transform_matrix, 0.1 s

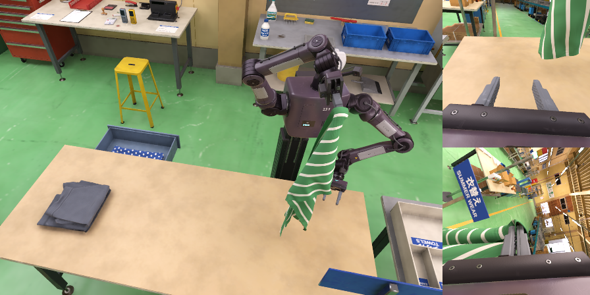R 554 -118 1636, 98 1 -21, 21 -26 94, 2. L 395 96 917, 86 -40 -31, -42 -91 0, 57. Base. Camera 1268 -504 2217, -70 2 -72, 2 100 1
right matrix: 0.049 0.205 0.977 0.554 0.965 -0.262 0.006 -0.118 0.257 0.943 -0.211 1.636; gripper: 0.002
left matrix: 0.278 -0.421 0.863 0.395 -0.133 -0.907 -0.400 0.096 0.951 -0.003 -0.309 0.917; gripper: 0.057
base: 0.000 0.000 0.000

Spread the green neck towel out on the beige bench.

right matrix: 0.049 0.205 0.978 0.554 0.965 -0.260 0.006 -0.118 0.256 0.943 -0.211 1.636; gripper: 0.000
left matrix: 0.278 -0.421 0.863 0.395 -0.133 -0.907 -0.400 0.096 0.951 -0.003 -0.308 0.917
